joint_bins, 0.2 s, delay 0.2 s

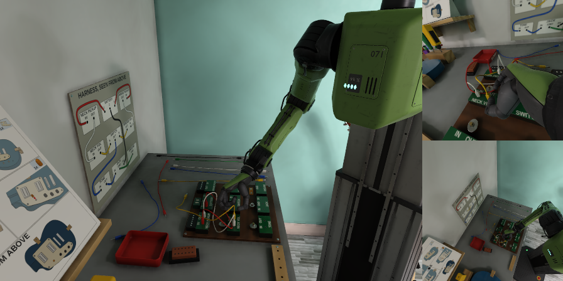R joints -47 34 108 -6 86, 272 -263 847, 37 57 -73, 82 -57 -3, 11, tips 18 29 107, 17 66 108, 6 44 74, -10 40 66. Torso joints 824. Base. Camera 726 322 1412, -49 -78 -38, -84 54 -2

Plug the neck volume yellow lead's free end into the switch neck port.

115 165 155 89 160 27 128 128 128 128 128 128 128 128 128 128 128 128 128 128 128 128
